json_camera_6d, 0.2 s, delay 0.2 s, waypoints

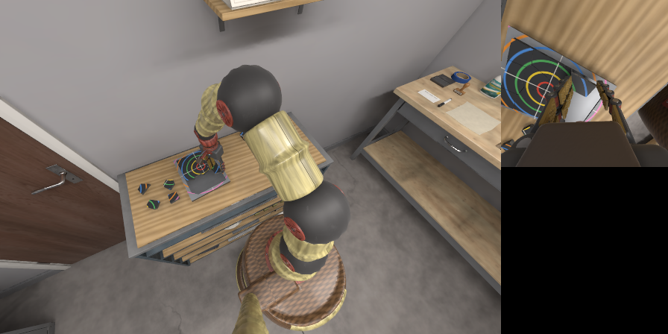R -170 0 931, 0 51 86, 89 38 -23, 53. Base. Camera 870, 0 -51 -86
{"arm": {"position": [-0.170, 0.000, 0.931], "rotation": [0.448, -0.768, 0.458, 0.894, 0.383, -0.231], "gripper": 0.053}, "base": [0.000, 0.000, 0.000]}

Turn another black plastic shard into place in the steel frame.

{"arm": {"position": [-0.169, 0.001, 0.934], "rotation": [0.448, -0.768, 0.457, 0.894, 0.384, -0.231], "gripper": 0.048}, "base": [0.000, 0.000, 0.000]}
